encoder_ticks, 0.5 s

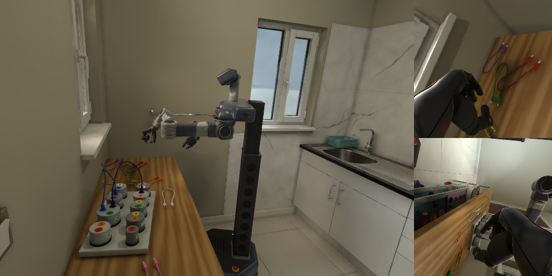R joints 98 54 -94 113 116 -79 -142, 351 -170 980, 60 58 -55, -70 72 0, 18, tips 15 24 124, 15 70 125, 6 44 74, -10 41 66, -21 39 60. L joints 10 90 -85 79 52 -82 52, 582 0 1036, 4 21 -98, -97 22 0, 11, tips 18 -29 106, 18 -65 108, 6 -43 74, -10 -40 66, -21 -39 59. Torso joints 600. Base. Camera 105 1485 1504, 5 -96 -26, -100 -7 6
3162,2661,974,3329,3368,1146,429,18,15,24,124,15,70,125,6,44,74,-10,41,66,-21,39,60,2166,3067,1084,2945,2640,1111,2642,11,18,-29,106,18,-65,108,6,-43,74,-10,-40,66,-21,-39,59,600,0,0,2048

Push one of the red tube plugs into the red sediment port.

3162,2661,974,3329,3368,1146,429,18,15,24,124,15,70,125,6,44,74,-10,41,66,-21,39,59,2115,2960,1010,2756,2571,1290,2607,11,18,-28,106,17,-65,108,6,-44,74,-10,-39,66,-21,-39,59,599,0,0,2048
